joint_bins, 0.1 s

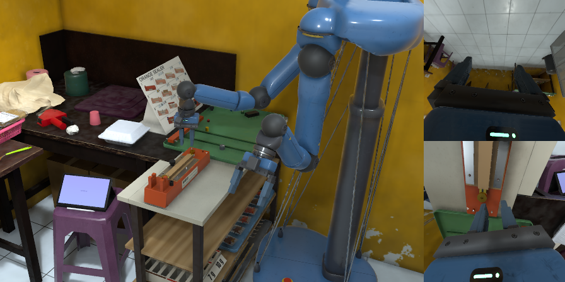R joints -33 39 70 0 -109 115, 553 96 115, 0 0 -100, 99 15 0, 30. L joints 66 -7 145 0 -104 0, 227 543 198, 23 52 -82, -91 41 0, 94. Torso joints 620. Base. Camera 63 1642 932, 22 -87 -45, -97 -25 2

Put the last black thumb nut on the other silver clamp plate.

134 126 131 128 127 115 81 127 128 128 128 128 128 255 128 128 128 128
